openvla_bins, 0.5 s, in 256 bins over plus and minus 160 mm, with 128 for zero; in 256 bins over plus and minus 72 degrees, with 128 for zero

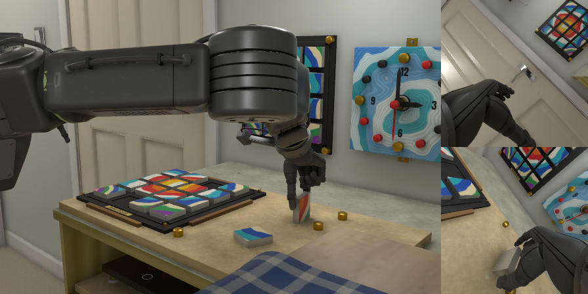R 151 97 892, 7 99 15, 50 -17 85, 43, tips 13 1 104, 12 77 105, 6 37 62, -8 34 55, -18 33 50. L -402 -60 1321, 48 58 66, -47 80 -36, 81, tips 13 10 103, 18 -89 104, 3 -90 105, -11 -90 102, -24 -88 86. Base. Camera 344, -1 -98 -21

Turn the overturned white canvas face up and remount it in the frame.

130 129 127 158 118 178 128 128 130 128 128 126 128 128 128 128 127 128 128 128 128 128 128 128 128 128 128 128 255 128 128 128 128 128 128 128 128 128 128 128 128 128 128 128 128 128 128
